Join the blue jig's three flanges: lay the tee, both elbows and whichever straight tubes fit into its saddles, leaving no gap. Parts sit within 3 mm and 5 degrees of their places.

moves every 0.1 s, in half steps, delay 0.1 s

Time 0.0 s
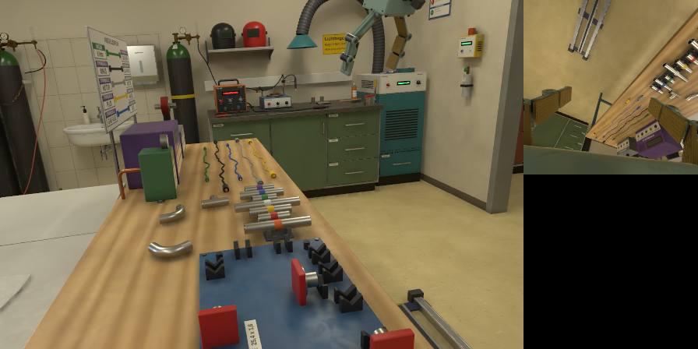C517 R578508518481592534416503445176e648349423

hold
B500495500
B500484500
B501468500
B501455500
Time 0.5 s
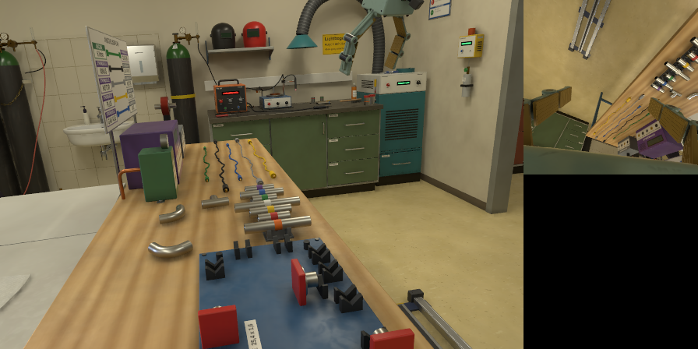C517 R577508522481592535416503446176e648349425

B500448501
B501449501
B501455501
B500468500
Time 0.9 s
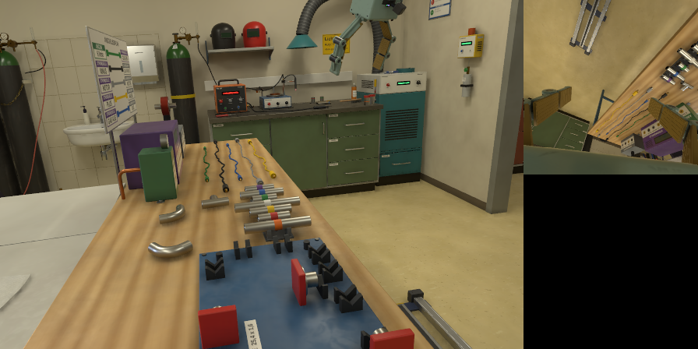C517 R572509544481592534416503445176e644349449

B500484500
hold
hold
hold
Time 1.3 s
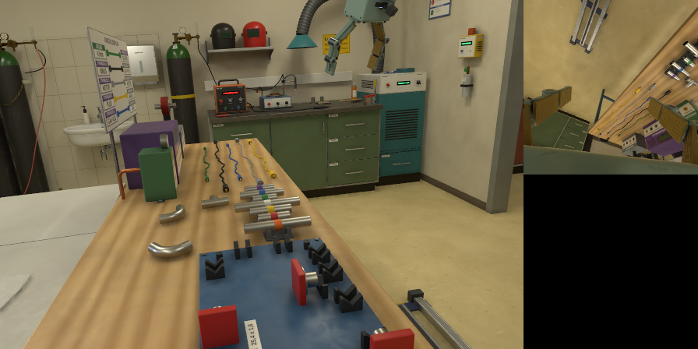C517 R572508548481592534416503445176e643349453

hold
hold
hold
R500502500
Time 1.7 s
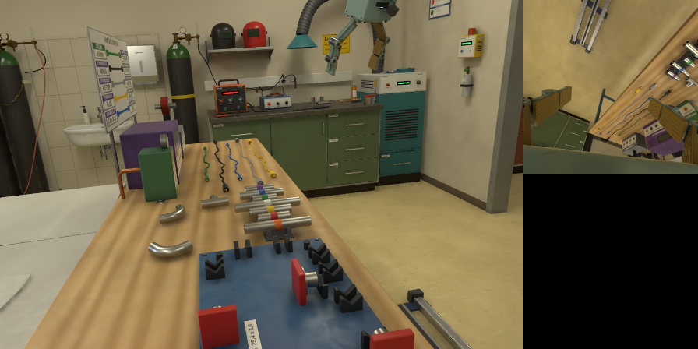C517 R572508548481592534416503445176e643349453

R500508500e500508500
R500518500e500520500
R500532500e500532500
R500542500e500540500
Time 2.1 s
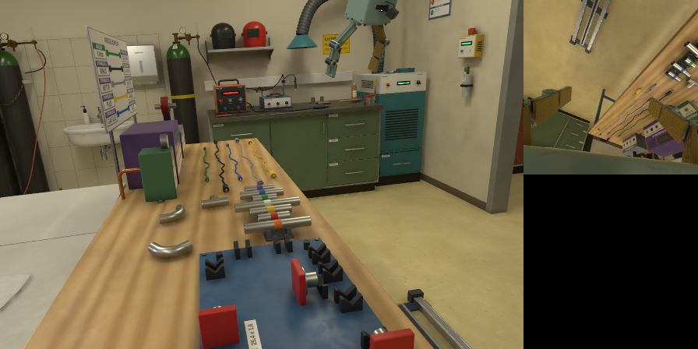C517 R572512548481592534416503445176e643353453

R500550500e497546504
R500552500e497546504
R500550500e497546504
R500546500e500544500
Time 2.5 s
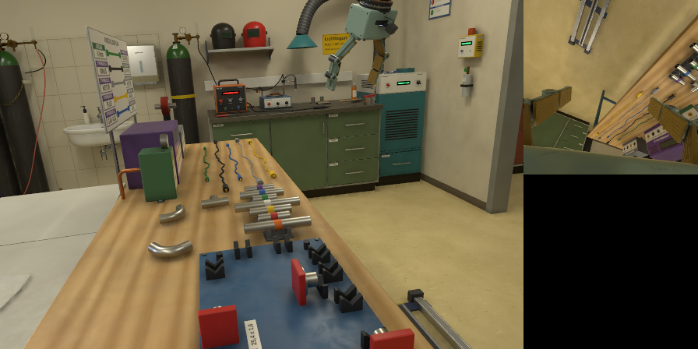C517 R572521548481592534416503445176e642360454

R500542500e502544499
R500544500e502544499
R500544500e500544500
R500542500e500542500
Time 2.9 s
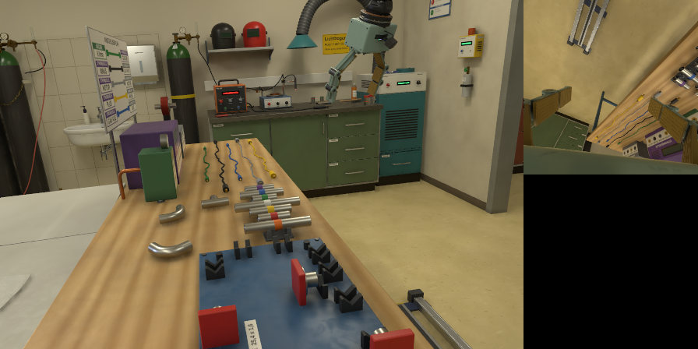C517 R572532548481592534416503445176e642371454

R500540500e502540499
R502540499e502542499
R500544500e500544500
R500544500e500544500
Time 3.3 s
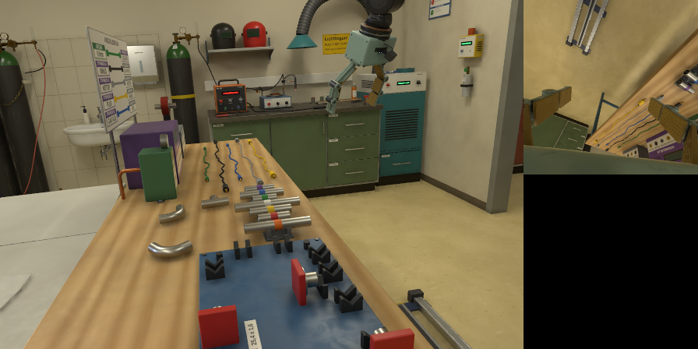C517 R572539548481592534416503445176e642378454

R500542500e500544500
R500542500e500544500
R500542500e500544500
R500544500e500544500
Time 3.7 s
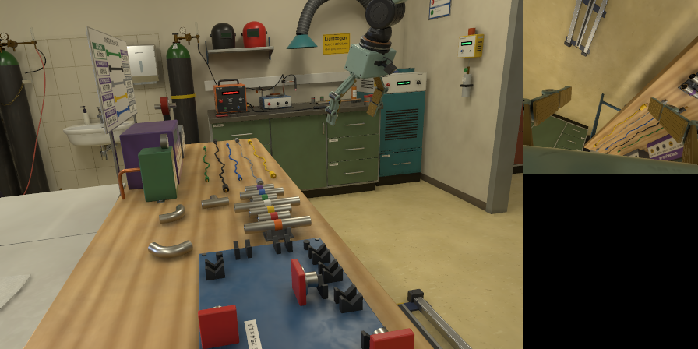C517 R572549548481592534416503445176e642389454

R500544500e500544500
R500540500e501542497
R500532500e505538493
R500518500e504526494
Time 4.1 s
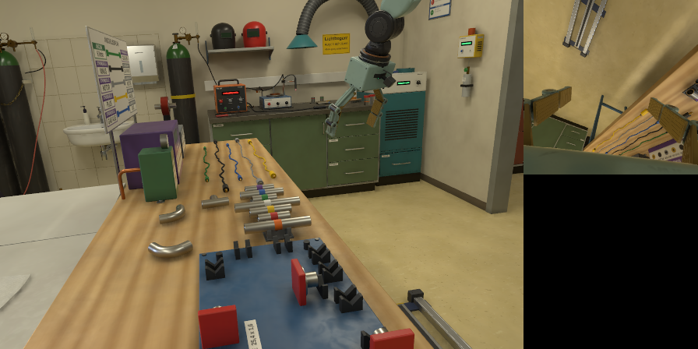C517 R572557548481592534416503445176e643398454

hold
hold
hold
hold
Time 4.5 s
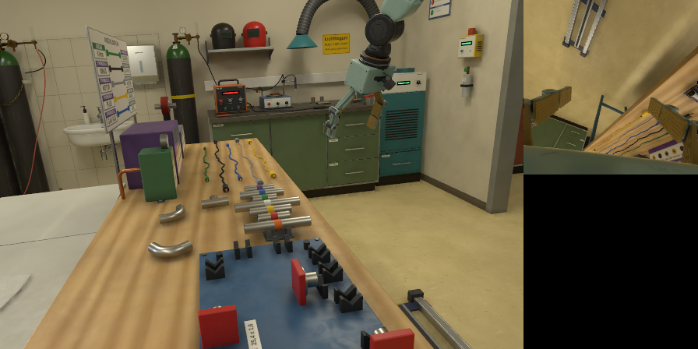C517 R572558548481592534416503445176e643399453

hold
R490502494497508504460
R478502486495518507460
R463500480492528511460
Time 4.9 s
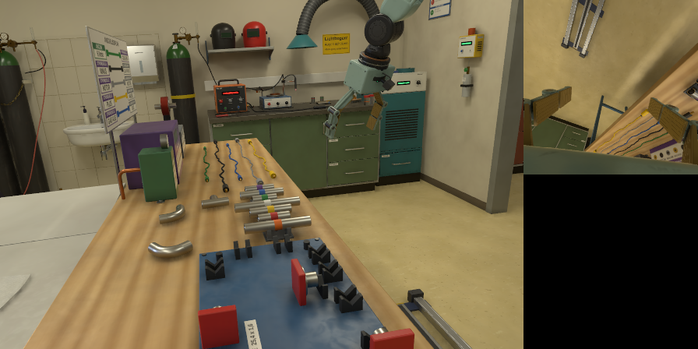C517 R571558547480592534414501448176e643399453

R456500479491532513460
R455500477491534513460
R454502476491534513460
R454500476491536513460
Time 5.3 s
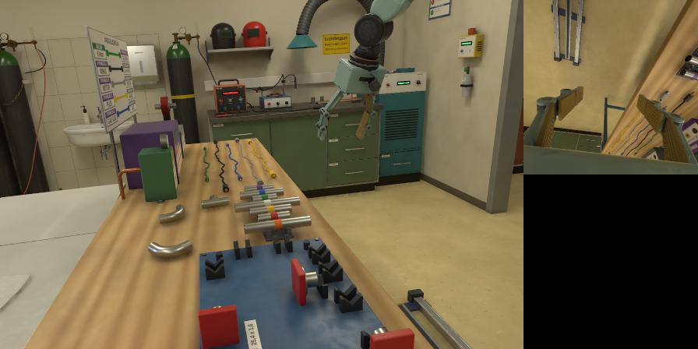C517 R561558542480592533404489474119e637400451

R453500477489536514473
R454502476489534514500
R454502476489534514500
R453502477491534513500
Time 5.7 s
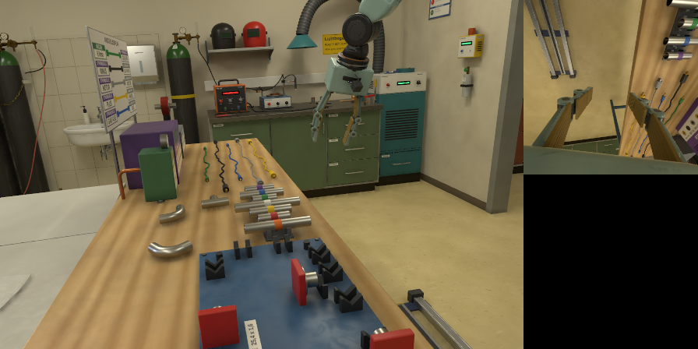C517 R551558537480593531402479500092e633402450

R454502478491534513500
R455502477488536512500
R455500477488536512500
R454500476490536512500
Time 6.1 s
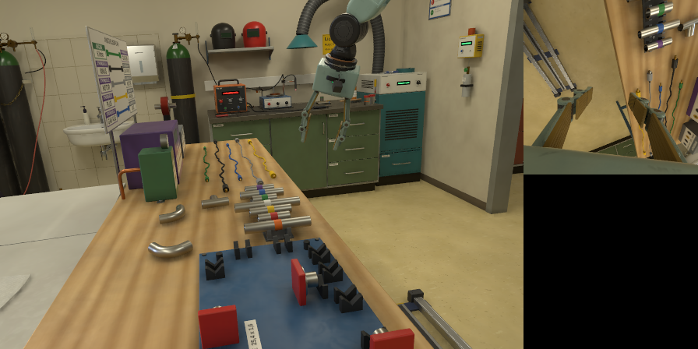C517 R542558533480593530408472528092e627404449

R454502476490536512500
R454502478491534513500
R455502477490534512500
R455502477490536512500
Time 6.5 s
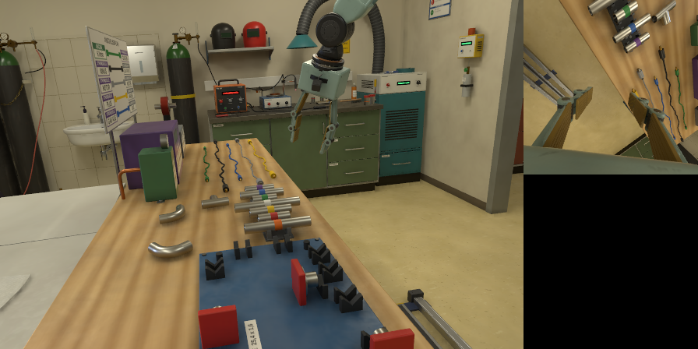C517 R534559528481594529419468549092e623405447

R453502477490536512500
R454502476490536512500
R455502477492536511500
R455502477492536511500
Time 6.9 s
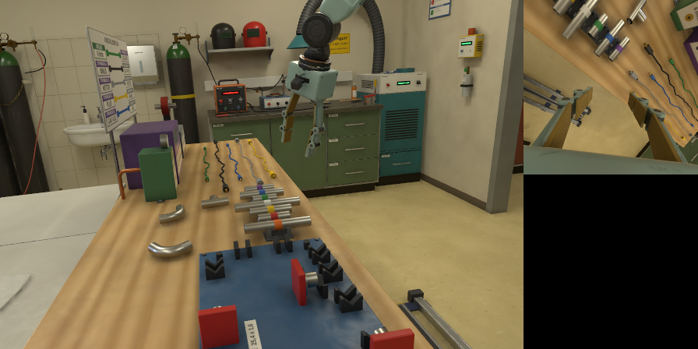C517 R525559523481594527438467571092e618408446

R455502477491536509500
R457502477489536510500
R455504477492536511500
R456504479492536511500
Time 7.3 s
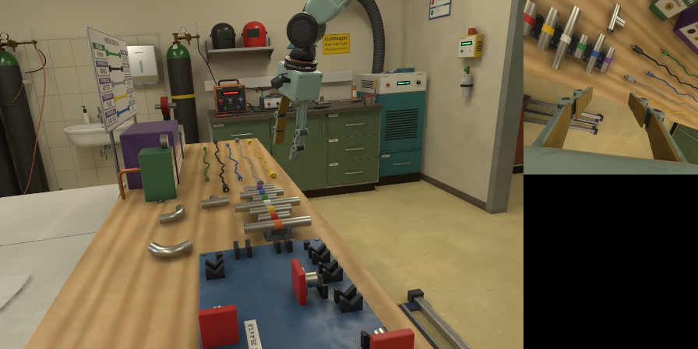C517 R514560518483595526465469588092e611412444

R454500478492536511500
R455502477491536509500
R455504477491538509500
R455506477493538508500
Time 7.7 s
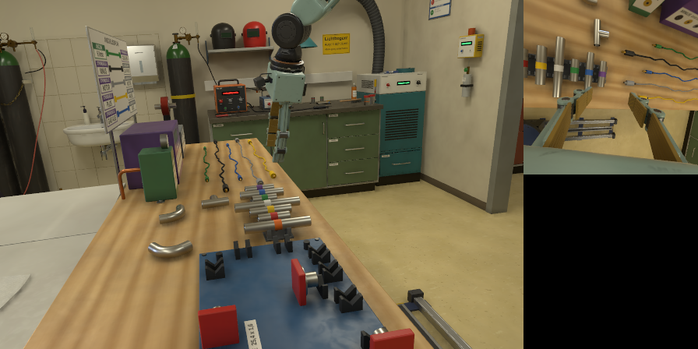C517 R505560514484596525492474596092e605415443

R456502479493536508500
R456504479493536508500
R456504479493538508500
R455504477494538510500
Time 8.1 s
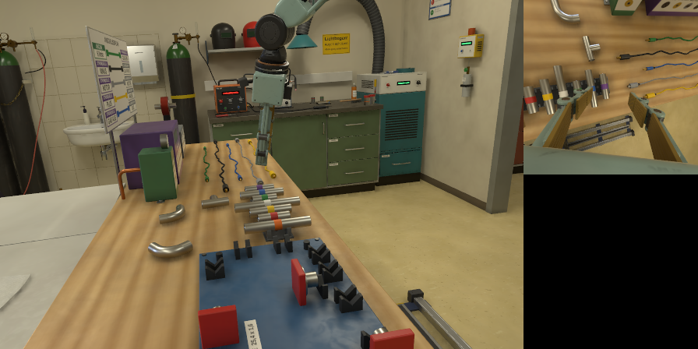C517 R497561510486596524516478596092e600418442

R458504478494536510500
R458506478495536507500
R456506479495536507500
R464504482496530506500
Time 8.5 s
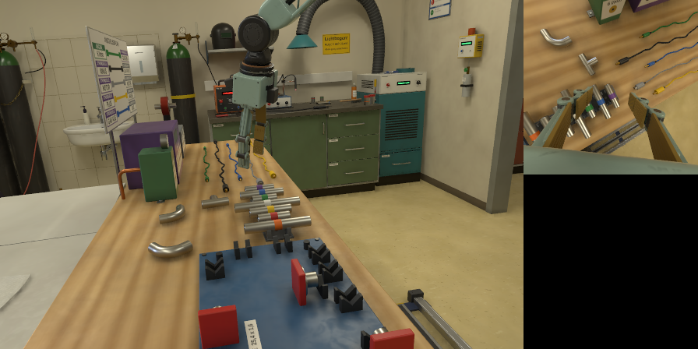C517 R487562504488596523546485588092e592424440

R476504487496522506500
R483502493497512504500
R492500497499506503500
hold
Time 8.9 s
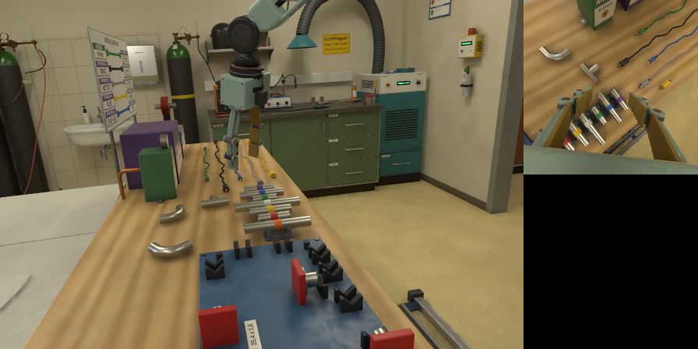C517 R483562503488597523556487582092e589427439

hold
hold
hold
hold
hold
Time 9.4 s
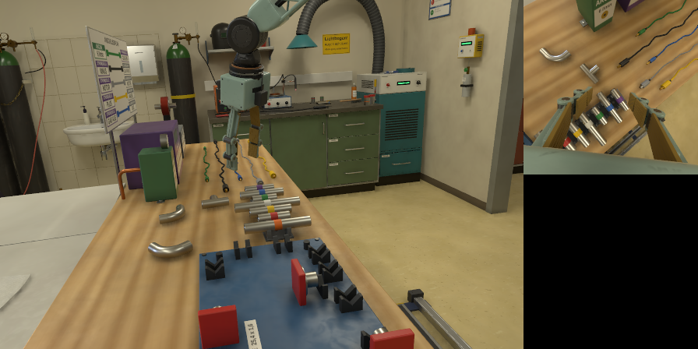C517 R483562503488596523556487582092e589426439

hold
R491502495498508501500
R479504490496518502500
R466508486496528504500
R463510485496534506500
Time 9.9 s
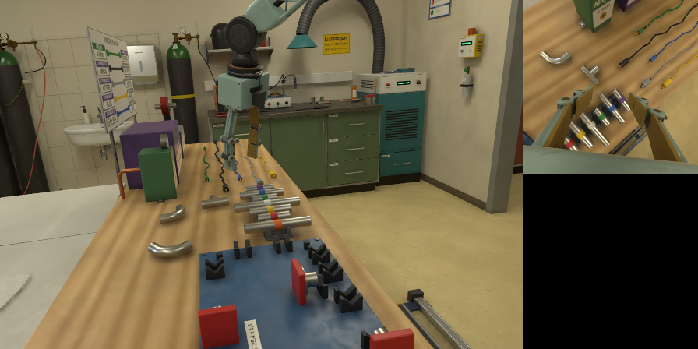C517 R481562501489597523563489577092e586429439

R459512485496538506500
R458514483496538506500
R456518484496536506500
R459518485496536506500
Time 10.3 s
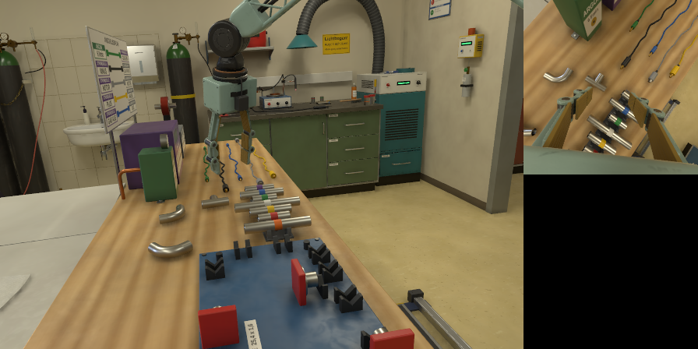C517 R473565498491597522580494560092e581434438

R460524486496536506500
R460530486497534508500
R466530490498528505500
R475530495499522503500
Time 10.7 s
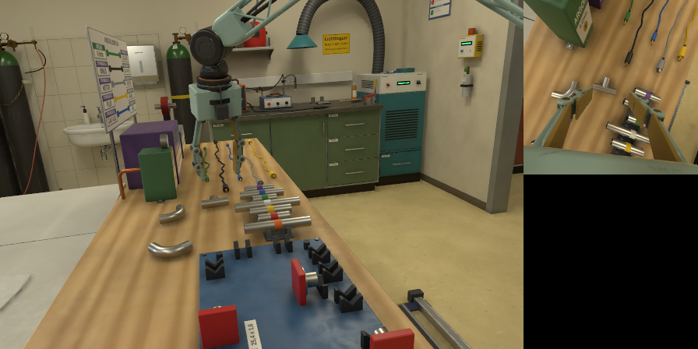C517 R464570495493597522594499535092e571445437

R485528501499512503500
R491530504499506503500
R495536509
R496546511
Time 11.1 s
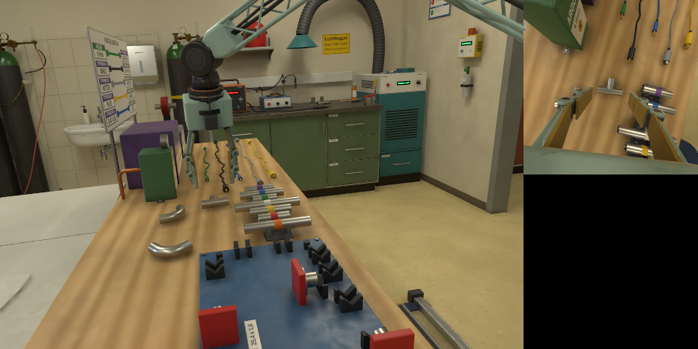C517 R461576495495597522596500526092e568450438

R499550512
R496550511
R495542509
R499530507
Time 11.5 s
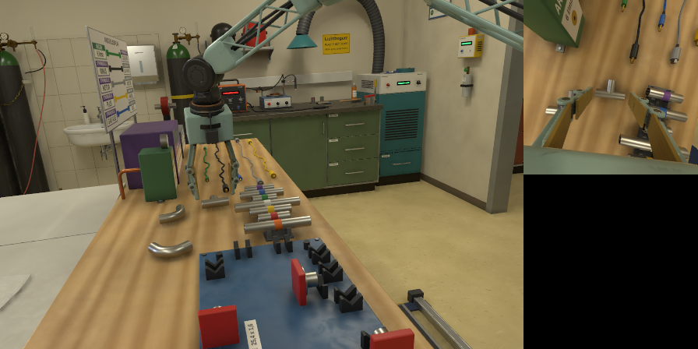C517 R460586497495598521596500526092e565456441

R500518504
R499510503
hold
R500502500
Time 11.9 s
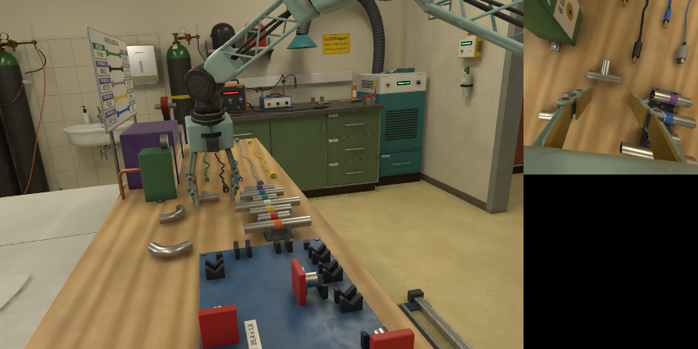C517 R460590498494597522596500527092e565457441

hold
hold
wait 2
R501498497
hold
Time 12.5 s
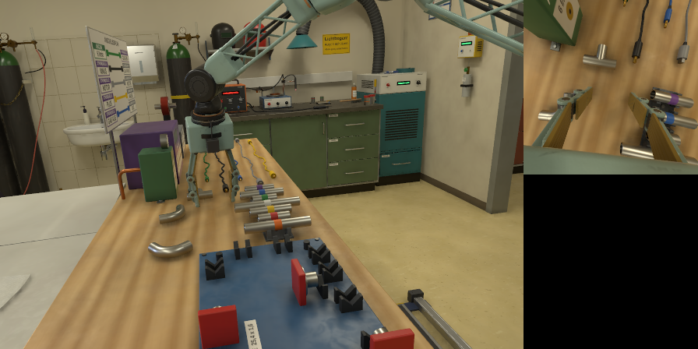C517 R460590498494597522596500527092e565457441

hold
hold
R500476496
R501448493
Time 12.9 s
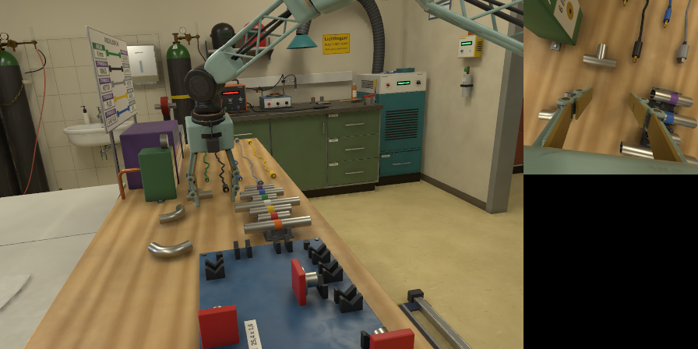C517 R460590498494597522596500527092e565456441

R488424504501502502500
R469426524
R450448552502502499500
R441474569502504499500
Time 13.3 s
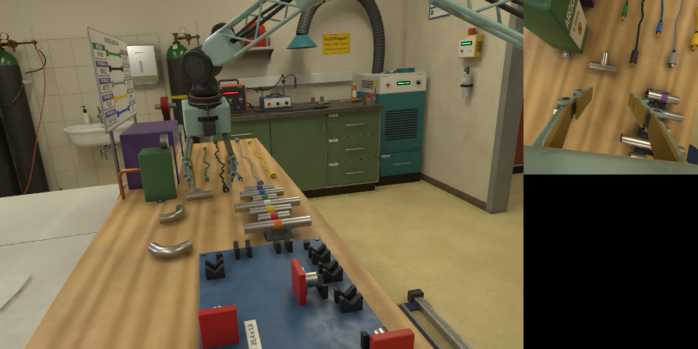C517 R458577499493597522597501526092e567453440

R446502567
R462514550
R479514530503502501500
R488514517
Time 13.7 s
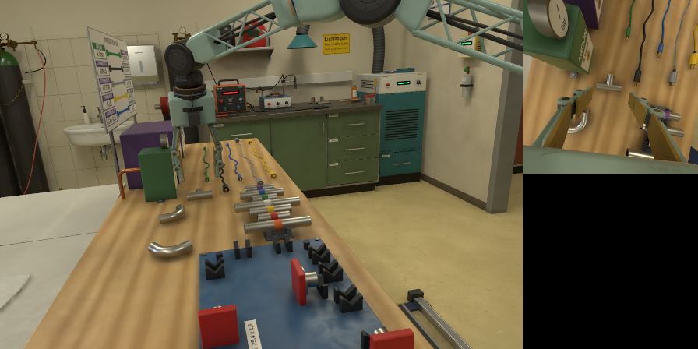C517 R448574511495597522597500524092e559471447

hold
hold
R500502500
R500502500
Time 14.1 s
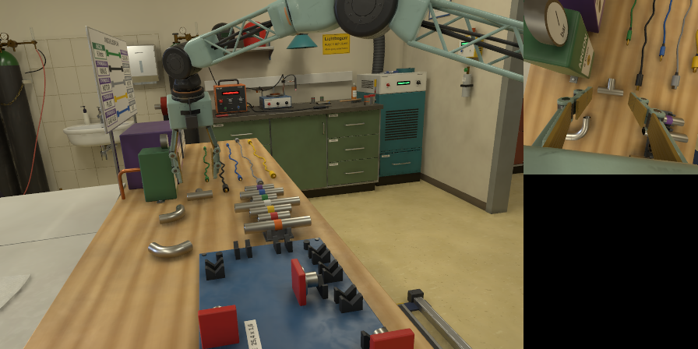C517 R446576513495597523597500523092e558474448

hold
hold
R498520505
R497542508
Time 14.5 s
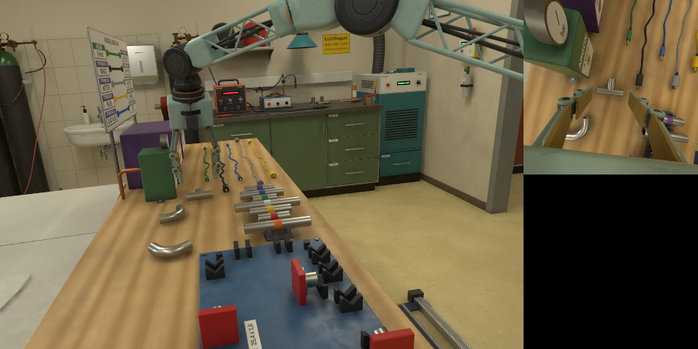C517 R446576513495597523597500523092e558474448

R497556513
R497550513
R496538511
R496534506
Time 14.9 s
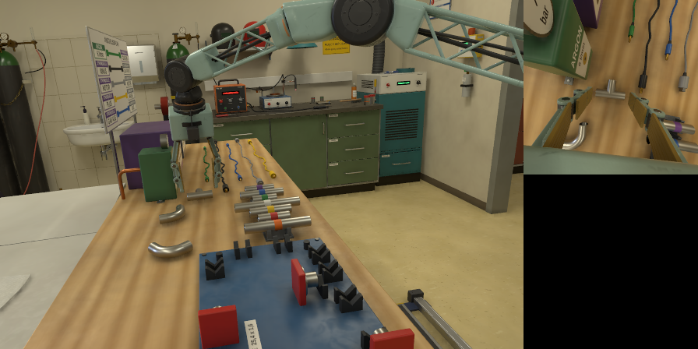C517 R446585515495597523597499523092e556479450

R497518504
R499508503
R501504502
hold
